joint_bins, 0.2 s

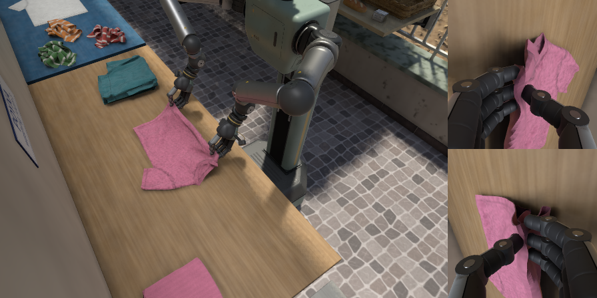R joints 101 38 -125 132 -61 -50 -3, 503 -177 920, 62 1 -78, -78 1 -62, 0, tips 0 -7 143, 23 11 147, 0 11 145, -23 11 147. L joints 102 35 -126 132 -62 -50 1, 502 170 920, 63 0 -78, 78 0 63, 1, tips 0 7 143, 23 -12 147, 0 -11 145, -23 -11 146. Torso joints 758. Base. Camera 903 858 1898, -35 -53 -77, -83 55 -1

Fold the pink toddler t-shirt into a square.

127 127 127 128 127 126 129 0 128 128 128 128 128 128 128 128 128 128 128 128 128 128 128 128 128 127 128 0 128 128 128 128 128 128 128 128 128 128 128 128 128 128 128 128
